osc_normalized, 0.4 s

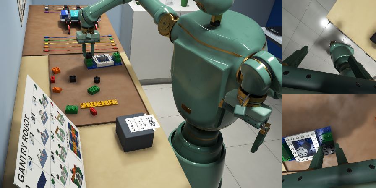R 362 -556 889, 1 1 -100, 98 -18 1, 31. L 360 356 1058, 0 0 -100, 9 -100 0, 110. Base. Camera 943 635 1563, -52 -64 -57, -81 58 9

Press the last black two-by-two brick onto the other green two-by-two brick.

[-0.003, -0.005, 0.001, 0.000, 0.000, 0.000, 0.17, 0.000, 0.000, 0.000, 0.000, 0.000, 0.000, -1.00, 0.000, 0.000, 0.000]
